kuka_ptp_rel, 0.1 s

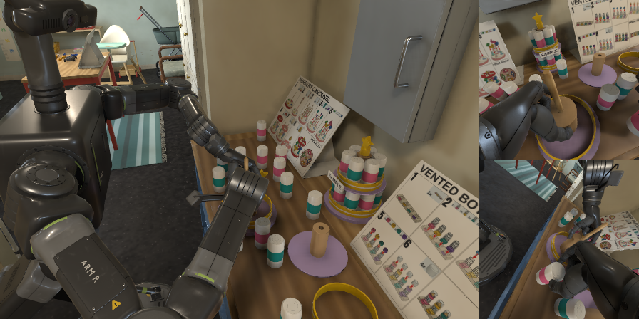R joints 69 58 -63 118 98 -67 -30, 391 -151 125, 0 0 -100, 11 99 0, 21, tips 15 21 124, 15 71 125, 6 44 71, -10 40 62, -21 40 56. L joints 85 36 -92 120 40 -65 103, 463 5 107, 0 -42 -91, -100 0 0, 45, tips 16 -6 124, 15 -86 125, 6 -45 62, -10 -43 56, -22 -42 51. Torso joints 237. Base. Camera 277 -700 675, 20 82 -53, 97 -24 -2

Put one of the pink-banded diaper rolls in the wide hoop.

R: PTP_REL {A1 0.45, A2 -0.01, A3 -0.09, A4 1.61, A5 -3.05, A6 0.66, A7 6.28}
R: GRIP(6.1)
R: SET_middle({middle_x 0.0, middle_y 0.0, middle_z -1.8})
R: SET_ring({ring_x 0.1, ring_y -0.1, ring_z -1.7})
L: GRIP(46.5)
L: SET_thumb({thumb_x 0.0, thumb_y 1.0, thumb_z 0.0})
L: SET_index({index_x -0.1, index_y -1.7, index_z 0.0})
